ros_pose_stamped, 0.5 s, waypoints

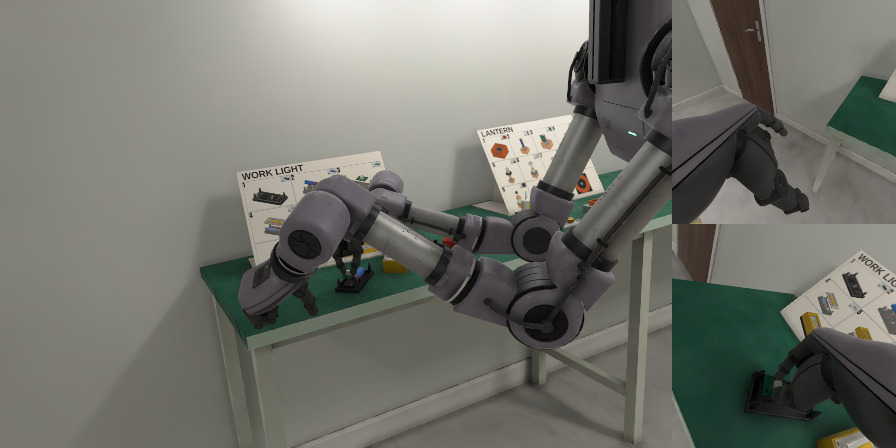R 581 -294 50, 4 -1 -100, 88 -47 4, 2, tips 15 33 124, 21 56 126, 5 44 63, -12 42 56, -28 39 51. L 607 134 143, -3 -51 -86, -100 -3 5, 58, tips 15 3 124, 25 -95 126, 5 -44 74, -11 -40 66, -27 -38 59. Base. Camera 338 881 493, 21 -94 -27, -98 -19 -10
right_pose: {position: {x: 0.5810, y: -0.2937, z: 0.0503}, orientation: {x: 0.858, y: 0.512, z: 0.014, w: 0.016}}
right_gripper: {position: 0.0016}
right_thumb: {thumb_x: 0.0146, thumb_y: 0.0335, thumb_z: 0.1244}
right_index: {index_x: 0.0212, index_y: 0.0556, index_z: 0.1256}
right_middle: {middle_x: 0.0050, middle_y: 0.0445, middle_z: 0.0627}
right_ring: {ring_x: -0.0117, ring_y: 0.0423, ring_z: 0.0555}
right_little: {little_x: -0.0276, little_y: 0.0393, little_z: 0.0515}
left_pose: {position: {x: 0.6070, y: 0.1343, z: 0.1431}, orientation: {x: 0.696, y: -0.667, z: 0.173, w: 0.202}}
left_gripper: {position: 0.0576}
left_thumb: {thumb_x: 0.0146, thumb_y: 0.0031, thumb_z: 0.1240}
left_index: {index_x: 0.0249, index_y: -0.0955, index_z: 0.1257}
left_middle: {middle_x: 0.0050, middle_y: -0.0436, middle_z: 0.0739}
left_ring: {ring_x: -0.0113, ring_y: -0.0400, ring_z: 0.0657}
left_little: {little_x: -0.0271, little_y: -0.0377, little_z: 0.0593}
base: {forward: 0.0000, left: 0.0000, turn_left: 0.000}

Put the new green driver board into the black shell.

right_pose: {position: {x: 0.5800, y: -0.2940, z: 0.0324}, orientation: {x: 0.865, y: 0.501, z: 0.018, w: 0.014}}
right_gripper: {position: 0.0000}
right_thumb: {thumb_x: 0.0176, thumb_y: 0.0464, thumb_z: 0.1204}
right_index: {index_x: 0.0202, index_y: 0.0441, index_z: 0.1210}
right_ring: {ring_x: -0.0115, ring_y: 0.0420, ring_z: 0.0561}
right_little: {little_x: -0.0271, little_y: 0.0386, little_z: 0.0521}
left_pose: {position: {x: 0.6069, y: 0.1344, z: 0.1431}, orientation: {x: 0.696, y: -0.667, z: 0.173, w: 0.202}}
left_gripper: {position: 0.0579}
left_index: {index_x: 0.0247, index_y: -0.0954, index_z: 0.1257}
left_middle: {middle_x: 0.0050, middle_y: -0.0436, middle_z: 0.0740}
left_ring: {ring_x: -0.0115, ring_y: -0.0402, ring_z: 0.0657}
left_little: {little_x: -0.0273, little_y: -0.0378, little_z: 0.0595}
base: {forward: -0.0002, left: 0.0000, turn_left: 0.000}
